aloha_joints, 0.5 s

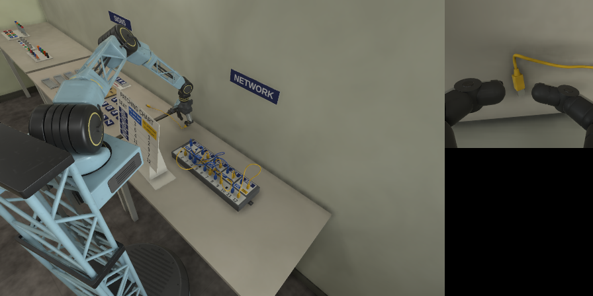R joints -29 82 -35 71 -117 -43 85, 845 147 58, 4 9 -100, 40 91 10, 28, tips 0 -27 157, 30 124 157, 0 24 160, -30 125 157. Torso joints 772. Base. Camera -250 -558 1050, 68 26 -69, 41 -91 6
[-0.503, 1.424, -0.605, 1.245, -2.045, -0.759, 1.483, 0.18, 0.000, -0.027, 0.157, 0.030, 0.124, 0.157, 0.000, 0.024, 0.160, -0.030, 0.125, 0.157, 0.772, 0.000, 0.000, 0.000]

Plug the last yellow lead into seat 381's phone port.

[-0.574, 1.478, -0.683, 1.184, -2.120, -0.804, 1.615, 0.18, 0.000, -0.027, 0.157, 0.030, 0.124, 0.158, 0.000, 0.025, 0.160, -0.030, 0.125, 0.157, 0.772, 0.000, 0.000, 0.000]
